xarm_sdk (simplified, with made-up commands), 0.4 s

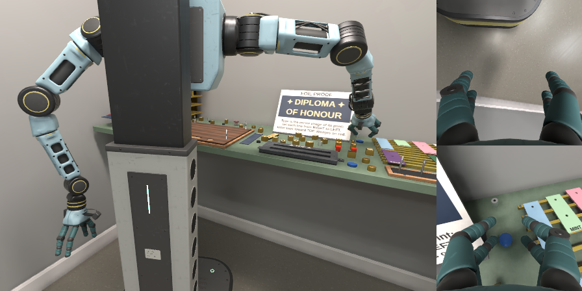R 426 -762 857, 63 -43 -65, -56 -83 0, 40, tips 19 -28 131, 19 28 131, -19 28 131, -19 -28 131. L -41 357 480, -19 0 -98, -98 0 19, 112, tips 19 66 131, 19 -66 131, -19 -66 131, -19 66 131. Base. Camera -655 -252 1074, 95 14 -29, 15 -99 2
right.set_servo_cartesian([425.7, -762.3, 857.0, -179.7, -49.7, -34.6])
right.set_gripper_position(305)
right.move_thumb(18.6, -28.3, 131.3)
right.move_index(18.6, 28.0, 131.2)
right.move_middle(-18.6, 28.0, 131.2)
right.move_ring(-18.6, -28.0, 131.2)
left.set_servo_cartesian([-41.1, 357.1, 480.0, 169.2, 0.1, -89.9])
left.set_gripper_position(850)
left.move_thumb(18.6, 66.1, 131.1)
left.move_index(18.6, -66.1, 131.0)
left.move_middle(-18.6, -66.1, 131.0)
left.move_ring(-18.6, 66.1, 131.0)
base.move(0.0, 0.0, 0.0)

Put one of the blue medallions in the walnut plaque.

right.set_servo_cartesian([425.6, -762.9, 852.9, -179.8, -49.8, -34.5])
right.set_gripper_position(304)
right.move_thumb(18.6, -28.4, 131.3)
right.move_index(18.6, 28.6, 131.4)
right.move_middle(-18.6, 28.6, 131.4)
right.move_ring(-18.6, -28.6, 131.4)
left.set_servo_cartesian([-41.1, 357.0, 480.0, 169.2, 0.0, -89.9])
base.move(-0.1, 0.1, 0.0)
